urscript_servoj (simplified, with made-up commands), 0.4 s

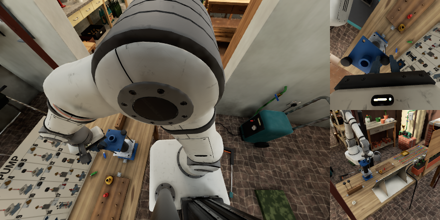R joints -81 16 117 1 48 44, 124 432 270, -2 -1 -100, -59 81 0, 25. Torso joints 532. Base. Camera -10 144 788, 52 -3 -85, -5 -100 0
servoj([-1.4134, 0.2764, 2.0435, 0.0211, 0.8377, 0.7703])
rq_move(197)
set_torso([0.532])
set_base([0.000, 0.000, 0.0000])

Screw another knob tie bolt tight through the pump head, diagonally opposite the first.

servoj([-1.4140, 0.2801, 2.0358, 0.0037, 0.8273, 1.6883])
rq_move(255)
set_base([0.000, 0.000, 0.0002])
